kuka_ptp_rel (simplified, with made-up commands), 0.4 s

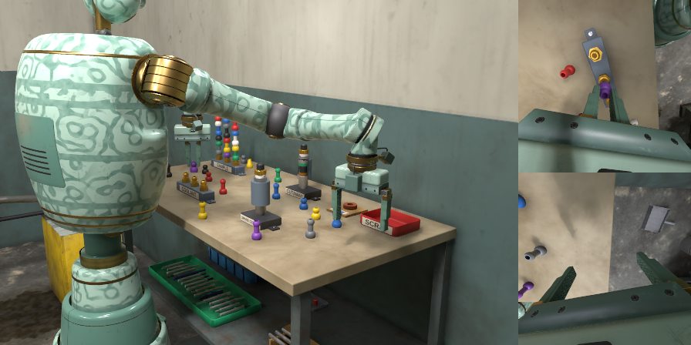R joints 73 15 92 93 73 117 33, 262 -635 943, 0 -1 -100, 0 -100 1, 110. L joints 84 18 -93 111 111 -106 -8, 365 22 959, 0 0 -100, -71 71 0, 18. Torso joints 368. Base. Camera -742 -1181 1347, 74 62 -25, 64 -77 -1

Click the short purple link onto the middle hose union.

L: PTP_REL {A1 -2.92, A2 -0.48, A3 -1.18, A4 -1.70, A5 -3.63, A6 1.31, A7 -1.40}
L: GRIP(0.3)
